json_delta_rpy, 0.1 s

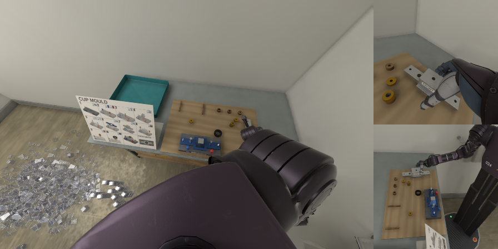R 205 -494 120, 36 -14 -92, -37 -93 0, 76, tips 12 -5 105, 17 84 105, 3 84 105, -10 85 102, -24 84 88. Base. Head -28 62. Camera 106 -33 769, 42 -22 -88, -47 -88 0

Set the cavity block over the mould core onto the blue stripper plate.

{"arm": {"position": {"x": -3.9, "y": -12.4, "z": -5.6}, "rotation": {"roll": -0.3, "pitch": -0.4, "yaw": -2.3}, "grip": 0.94}}
